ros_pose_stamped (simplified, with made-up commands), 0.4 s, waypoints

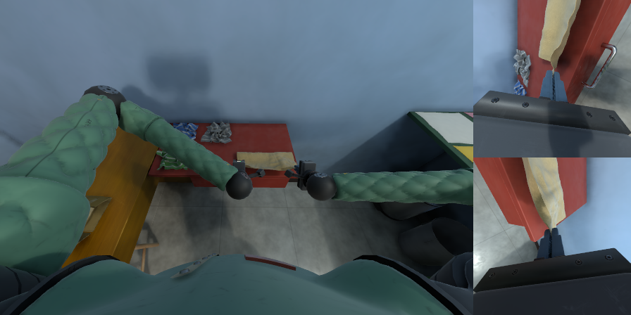R 538 -278 839, 78 -1 -63, 63 -1 78, 2. L 542 -12 839, 78 -1 -63, -63 1 -78, 2. Base. Head 0 52. Camera 136 -4 1434, 62 0 -79, 0 -100 0
right_pose: {position: {x: 0.5378, y: -0.2777, z: 0.8393}, orientation: {x: 0.642, y: 0.634, z: 0.304, w: 0.305}}
right_gripper: {position: 0.0024}
left_pose: {position: {x: 0.5418, y: -0.0123, z: 0.8390}, orientation: {x: -0.635, y: 0.643, z: -0.305, w: 0.302}}
left_gripper: {position: 0.0018}
base: {forward: 0.0000, left: 0.0000, turn_left: 0.000}
head: {pan: -0.001, tilt: 0.900}

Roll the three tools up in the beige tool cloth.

right_pose: {position: {x: 0.5318, y: -0.2777, z: 0.7933}, orientation: {x: 0.642, y: 0.634, z: 0.304, w: 0.306}}
right_gripper: {position: 0.0056}
left_pose: {position: {x: 0.5358, y: -0.0123, z: 0.7930}, orientation: {x: -0.634, y: 0.642, z: -0.305, w: 0.303}}
left_gripper: {position: 0.0052}
base: {forward: -0.0003, left: 0.0005, turn_left: 0.000}
head: {pan: 0.001, tilt: 0.899}
